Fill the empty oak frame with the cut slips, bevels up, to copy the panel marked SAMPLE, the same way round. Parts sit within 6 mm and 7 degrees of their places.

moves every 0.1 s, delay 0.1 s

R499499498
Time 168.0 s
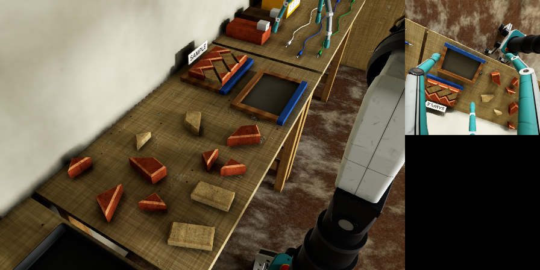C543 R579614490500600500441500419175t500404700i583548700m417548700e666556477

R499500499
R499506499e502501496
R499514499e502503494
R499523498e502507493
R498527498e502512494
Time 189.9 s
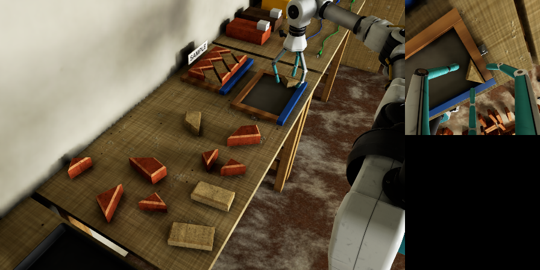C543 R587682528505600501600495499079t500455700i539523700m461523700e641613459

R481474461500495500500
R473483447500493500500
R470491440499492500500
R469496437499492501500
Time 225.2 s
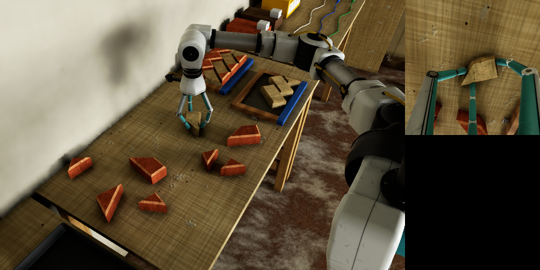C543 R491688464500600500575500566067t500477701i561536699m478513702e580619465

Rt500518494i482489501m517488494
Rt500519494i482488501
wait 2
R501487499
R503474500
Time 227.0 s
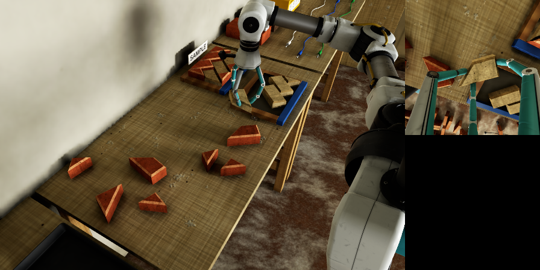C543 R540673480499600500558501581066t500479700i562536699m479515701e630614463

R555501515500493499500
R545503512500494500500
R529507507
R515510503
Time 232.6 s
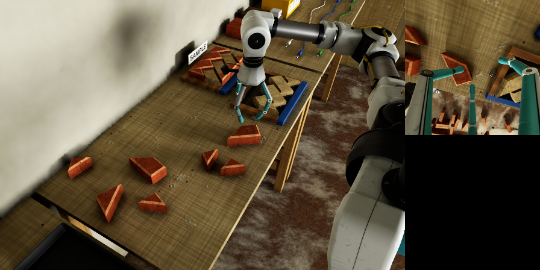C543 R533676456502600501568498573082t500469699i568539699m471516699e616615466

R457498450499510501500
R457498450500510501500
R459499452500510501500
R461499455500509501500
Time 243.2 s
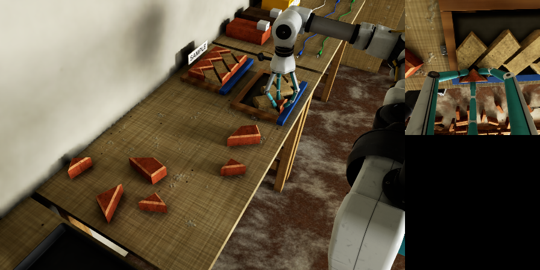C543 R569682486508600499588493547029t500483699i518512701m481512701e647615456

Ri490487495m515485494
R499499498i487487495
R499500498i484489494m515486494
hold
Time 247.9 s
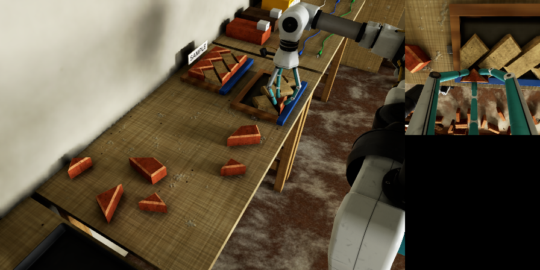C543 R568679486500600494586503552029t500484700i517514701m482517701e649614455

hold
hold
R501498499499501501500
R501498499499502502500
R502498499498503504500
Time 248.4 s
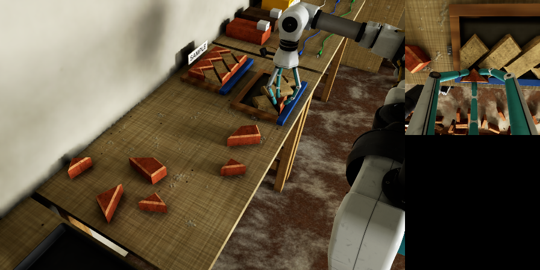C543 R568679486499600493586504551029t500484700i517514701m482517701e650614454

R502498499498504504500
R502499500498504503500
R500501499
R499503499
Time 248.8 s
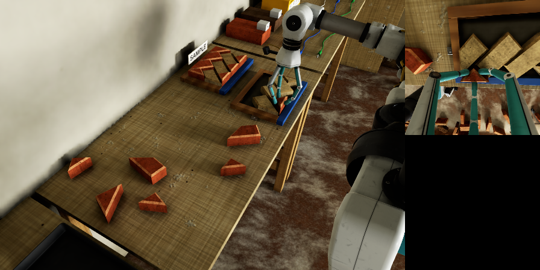C543 R568679487495599491588509547029t500484700i518514701m482517701e652614453

R500504498500500501500
R500504498
R501504498
hold
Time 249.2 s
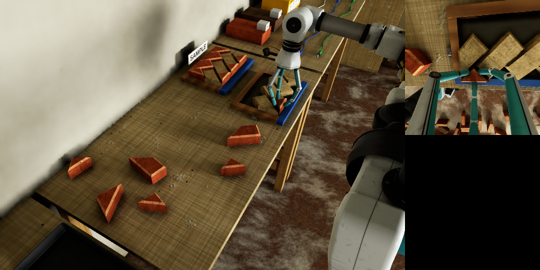C543 R568681486494599491588509547029t500484700i518514701m482517701e652614453

R500501499
hold
hold
Rt500499500i492498498m501496499
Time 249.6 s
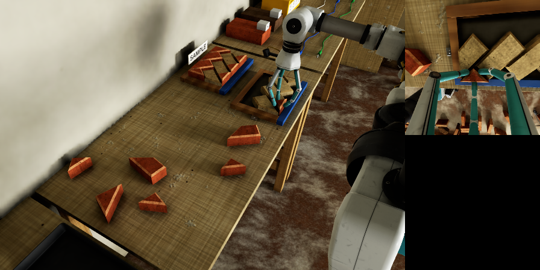C543 R568681486494599491588509547029t500484700i517513700m482517701e652614453

Rt500501500i500500501m501500500
R500499499t500499500i501501500m500501500
Rt500499500i503501501m501502500
Rt500498500i503502500m500502500
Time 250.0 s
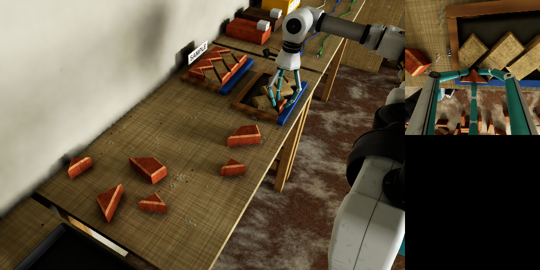C543 R568682486494599491588509547032t500482700i517513700m479518702e652614453

Rt500497499i504502500m499502499
Rt500491500i510504500m494502499
Rt500490500i513505500m493500498
Ri514504500m496497499
Ri513504500
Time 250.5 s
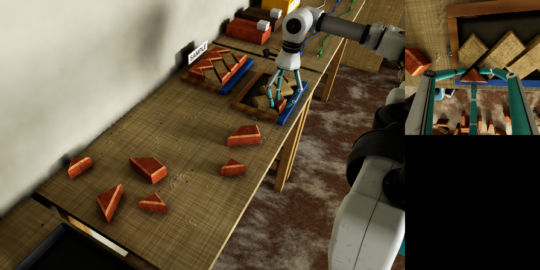C543 R568681486494599491588509547046t500471700i523515699m473518700e652614453

Rm501497500
Ri509503501
hold
R500493498
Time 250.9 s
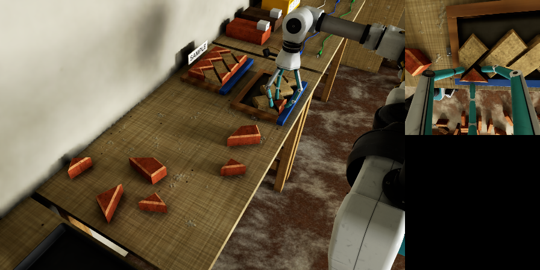C543 R568681486494599491588509547048t500471700i528516698m474515700e652614453

R498482497i506502502
R489476487500504499500i503501502
R475477472500508498500i494497500m501500499
R462485459500512498500i492497500
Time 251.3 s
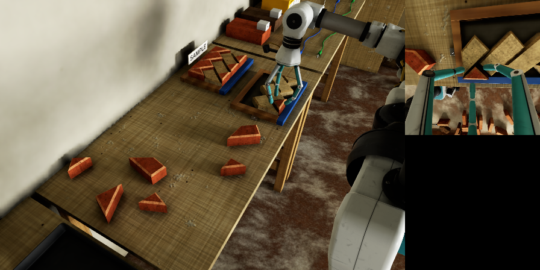C543 R565676483495599491590509543051t500471700i532517700m474515700e650614454

R454492453501514498500
R453496451501515498500i497499500
R453498450500515498500
R453499449500515498500e459502517
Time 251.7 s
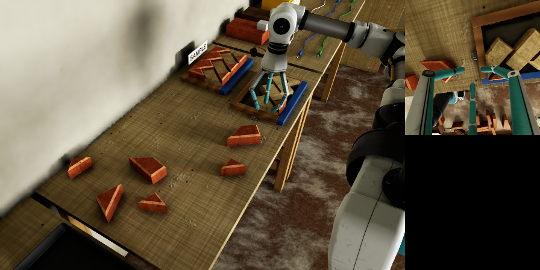C543 R549674468496600493596506528046t500471700i526515700m475515699e639615460

R452499450500515499500
R452498450501515499500
R453498450500515499500
R453499450500515498500
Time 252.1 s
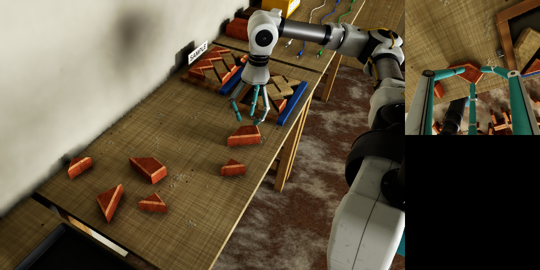C543 R533674451497600494599504511046t500471700i526515700m475515699e622616465

R453499450500515499500
R453499450501515499500
R453498450501515499500
R453498450501515499500
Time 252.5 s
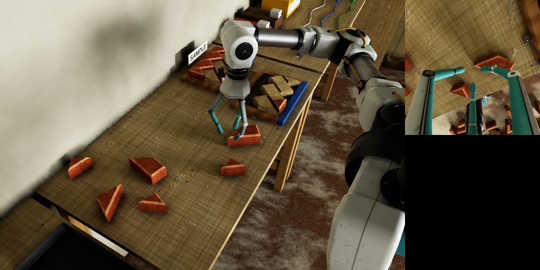C543 R517674434498600496600502493046t500471700i526515700m475515699e600617468

R453499450501515499500e435498494
R453499450501515499500
R453499450501515499500
R453499450501515499500
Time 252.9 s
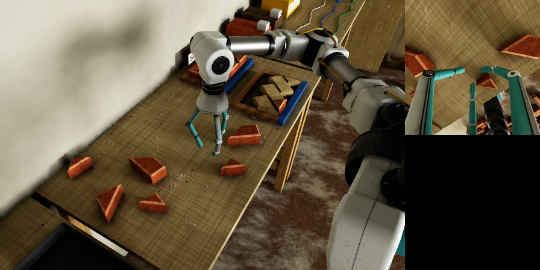C543 R501674418499600497597500475046t500471700i526515700m475515699e577616464

R453499451501515500500
R453498451501515500500
R454499450501515500500
R454499451501514500500
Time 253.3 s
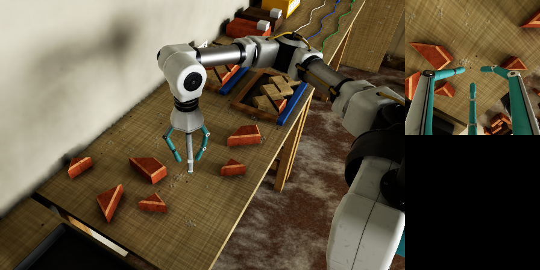C543 R485674402500600499591499458046t500471700i526515700m475515699e554615456

R456499452501514500500
R460499457501513500500
R465500463501511500500
R474501472500508500500
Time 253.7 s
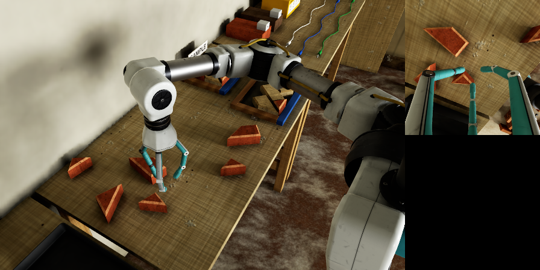C543 R471674387501600500583499445046t500471700i526515700m475515699e537614443

R482503480500506501500
R490503489
R496502494
hold
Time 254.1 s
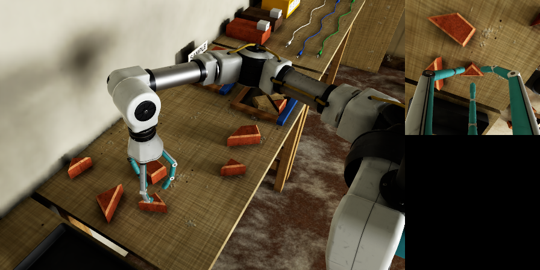C543 R466675382500600500580499440046t500471700i526515700m475515699e532615439

hold
hold
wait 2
R500506498
R500513498501500500500
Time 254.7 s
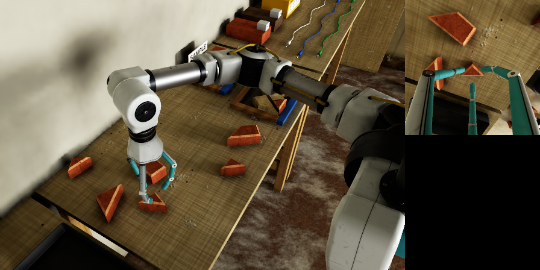C543 R466675382500600500580500440046t500471700i526515700m475515699e533615439

R500519498
R500520498
R500517499
R501512499
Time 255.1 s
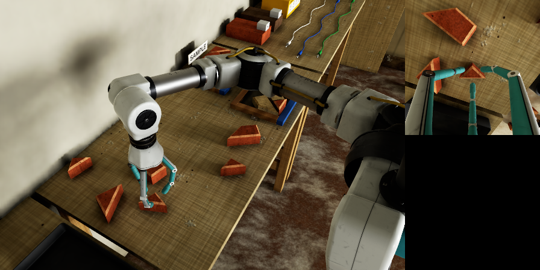C543 R466681381500600500580500440046t500471700i526515700m475515699e532618439

R501507499
R501504498
hold
R500500499
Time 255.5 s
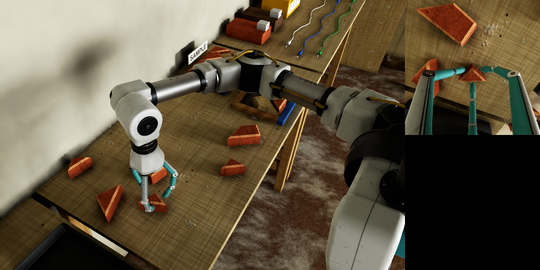C543 R466684382500600500580500440046t500471700i526515700m475515699e533619439

hold
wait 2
Rt500511500i489494500m509494501
hold
Rt500509500m508495500
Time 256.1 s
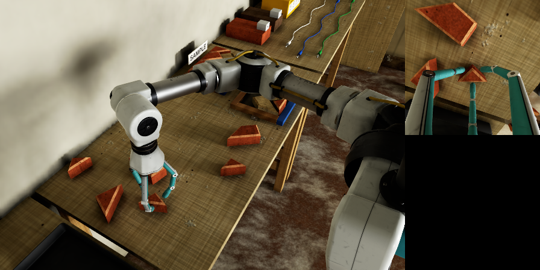C543 R466684382500600500580500440035t500477700i521512700m479512700e533619439

Rt500505499i496498499m506496498
Rt500508499i494497498m510494497
Rt500510498i492496497m513492496
Rt500513497i490494496m516490495
Rt500514496i488493495m517489494
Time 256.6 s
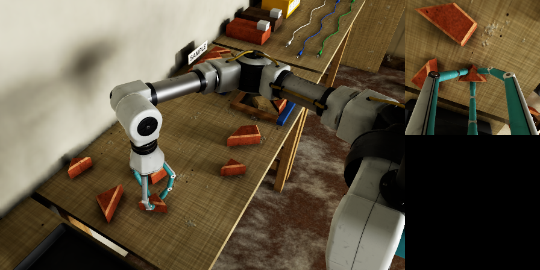C543 R466684382500600500580500440028t500481700i518510700m481511700e533619439

Rt500515495i487492495m517488494
hold
hold
R500487498
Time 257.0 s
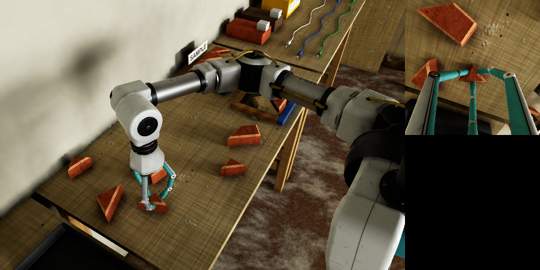C543 R466684382500600500580500440028t500482700i517510700m482512700e533619439

R501474500
R505458506500501500500
R512452515500502500500
R522459530500504500500
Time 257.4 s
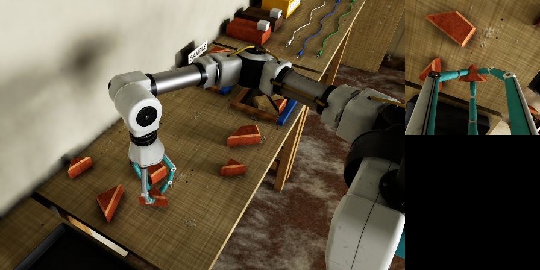C543 R467674384500600500580500440028t500482700i517510700m482512700e534614441

R531473542500504500500e538487531
R537487551500505500500
R540494554500506499500
R540498554500506499500
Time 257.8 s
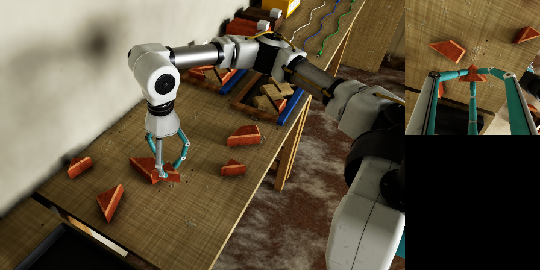C543 R478667400499600500576501435028t500482700i518510700m482512700e549611452

R539499554500506499500
R539499554500506499500
R539498554500506500500
R539498554500506500500
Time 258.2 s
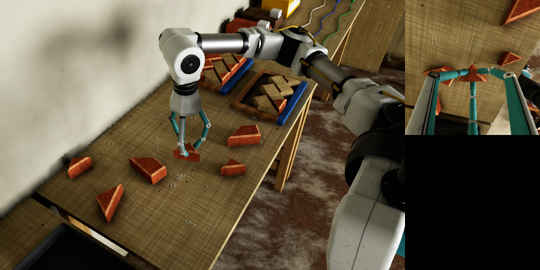C543 R492667419500600500571500430028t500482700i518510700m482512700e568612462

R539499554501506500500
R540499554501506499500
R539499554501505499500
R539498554500505499500
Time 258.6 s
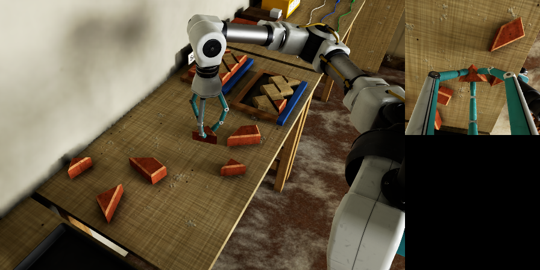C543 R505667438500600500566500425028t500482700i518510700m482512700e587613466

R539498554500506500500
R539498555500506500500e553499502
R540498555501506500500e549498499
R539498554501506499500e545499498
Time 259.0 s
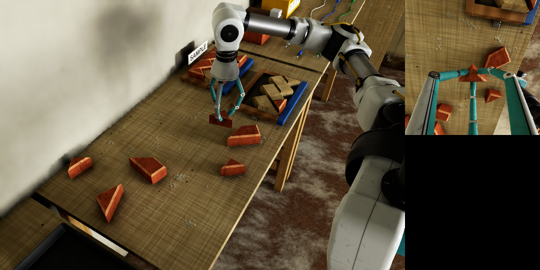C543 R518667457500600500561500421028t500482700i518510700m482512700e605613468

R539498554501506499500e541500496
R539499554501506499500e539500495
R539498555500506500500
R539498552500506500500
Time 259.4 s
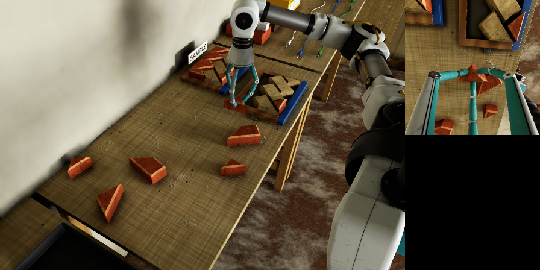C543 R531667476500600500555500417028t500482700i518510700m482512700e618613466

R537500550500505500500
R531506542501504500500
R524511533501504500500
R515515519
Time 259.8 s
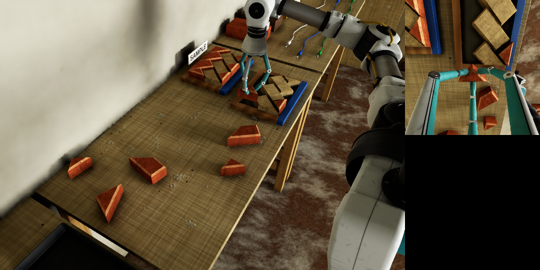C543 R543669492500600499551499414028t500482700i518510700m482512700e626613464

R507515509
R502510501
hold
hold
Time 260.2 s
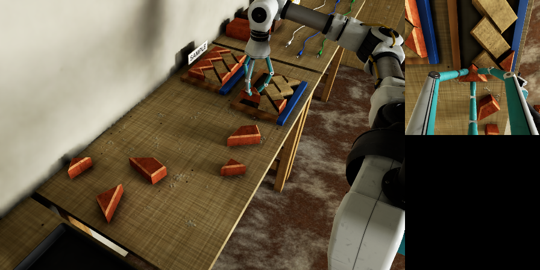C543 R544674495500600500550500413028t500482700i518510700m482512700e627614464

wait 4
R499498499
R499498500499501500500
R498500500499502501500
R499502500
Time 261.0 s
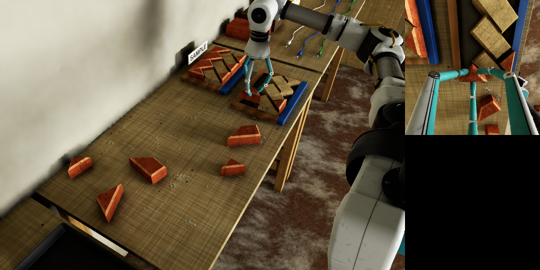C543 R544674495500600499549499413028t500482700i518510700m482512700e627615464

R500504499
R500505499
R500505498
R500505498
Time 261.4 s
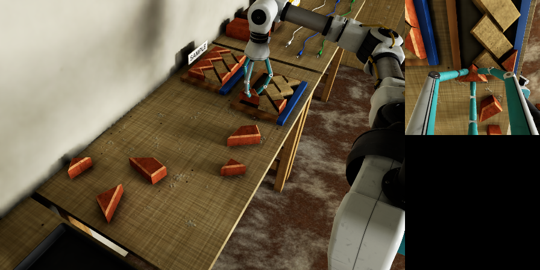C543 R544676495499600499548499412028t500482700i518510700m482512700e627615464

R500505498
R501506499
R501506499
R501505499
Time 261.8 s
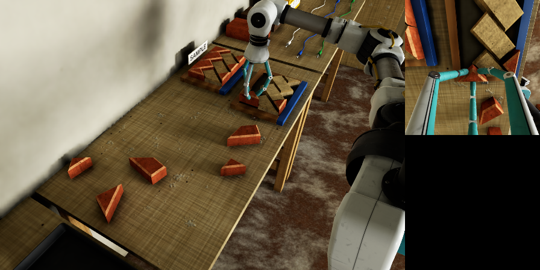C543 R544678495499600499548499412028t500482700i517510700m482512700e627616464

R500505498
R500505498
R500506499
R500506499
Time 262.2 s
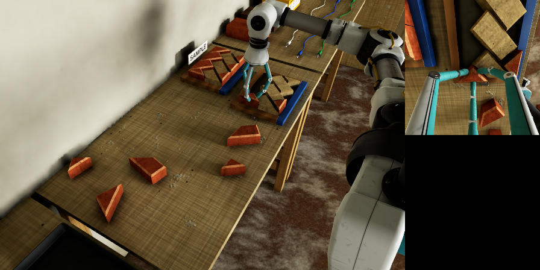C543 R544680495499600499548499412028t500482699i518511700m482513700e628616464

R500506499
hold
R500499499
R499498499
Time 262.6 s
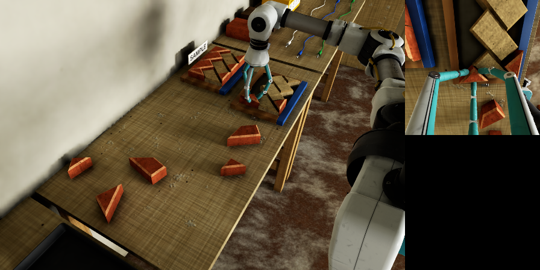C543 R544681495499600499548500412028t500483699i519511700m482514700e628616464

hold
hold
hold
hold
R499497498
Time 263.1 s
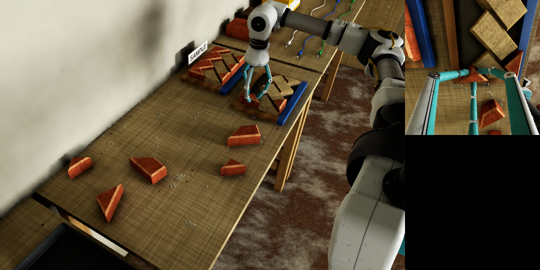C543 R544681495499600499548499412028t500483699i519511700m482514700e628616464

R499494498
R499491498
R500490498
hold
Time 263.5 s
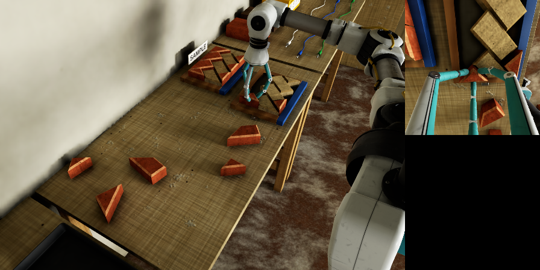C543 R544679495499600499548499412028t500483699i518511700m482513700e627616464

hold
hold
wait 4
R500498499499500499500
R501498500498501497500
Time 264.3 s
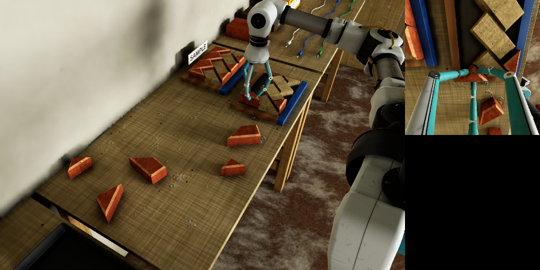C543 R544678495499600499548499412028t500483699i518511700m482513700e627616464

R501499501498502497500
R500501500
R501503499
R501504499500500499500
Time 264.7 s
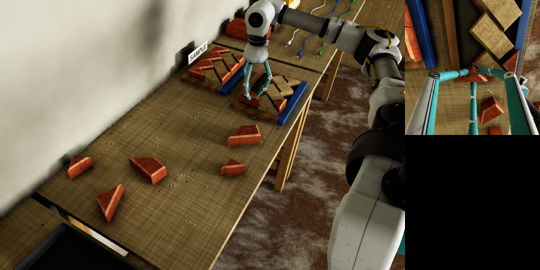C543 R544679495502600497546496412028t500483699i518511700m482513700e625616464

R501505499
R500505499
R501505498
R501505498
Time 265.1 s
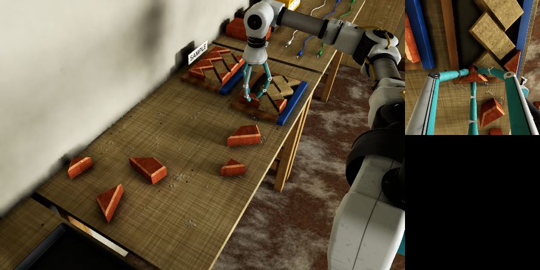C543 R544681495503600496547496412028t500483699i518511700m482513700e625617464

hold
R501502499
Rt500500501i497498500m504495499
Ri494497500m506491498
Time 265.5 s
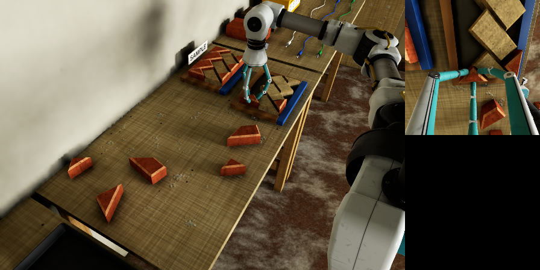C543 R544682495503600497547496412028t500482699i518510700m482513700e625617464

Ri492495499m509488496
Rt500504498i490494499m514487494
Rt500503499i496497499m507494498
Rt500501500i500501500m500502501
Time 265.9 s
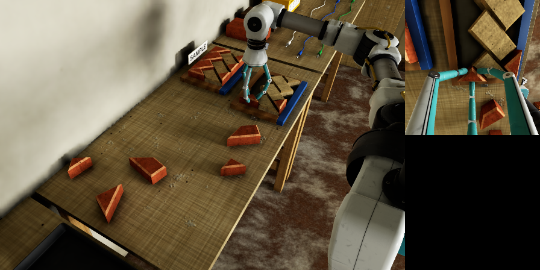C543 R544682495503600497547496412029t500478701i517509700m480509700e625617464

R499500500t500501500i501502499m499503500
Rt500499500i502502500m499502500
R500499499t500498500i503502501m499501500
Rt500496500i504502501m498501500
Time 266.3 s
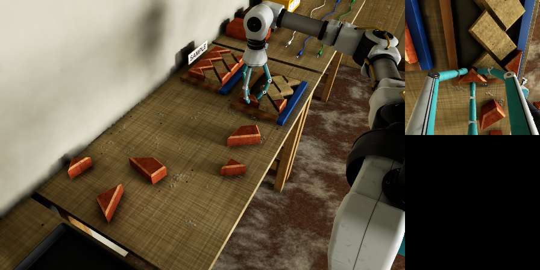C543 R544682495503600496547496412032t500478701i517511699m478513701e625617465

Rt500492499i510505500m494503499
Rt500489499i517509500m491505499
Rt500486499i522512500m488507499
Rt500485499i524513499m487508499
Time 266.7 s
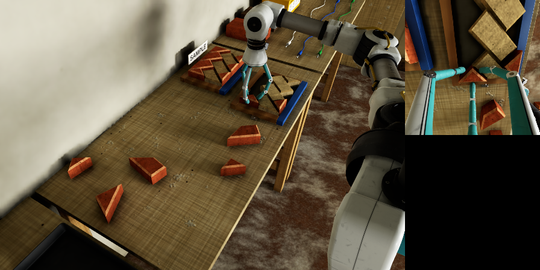C543 R544682495503600497547496412053t500468700i529517699m471517700e625617464

Rt500488499i521511498
Rt500494500i506503500
R500496498i494497501
R500487498i490495501
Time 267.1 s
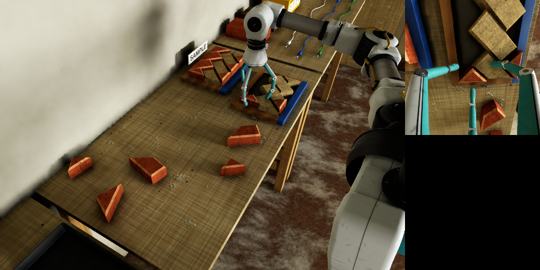C543 R544682495503600497547496412086t500454699i549528699m460523699e625617464

R499478493500499500500
R497475478500495501500
R494479460501490501500
R492486446501486501500
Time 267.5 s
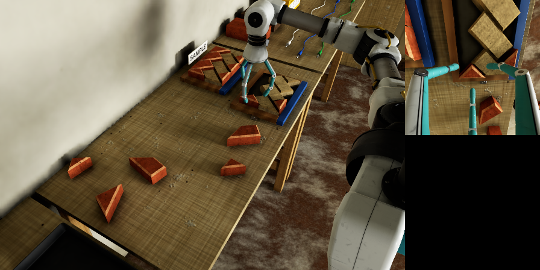C543 R544676492502600497549496413080t500454700i540523699m460523699e626615464

R491493439501484501500
R491497437500484501500
R491498437500484501500
R492498440500485501500
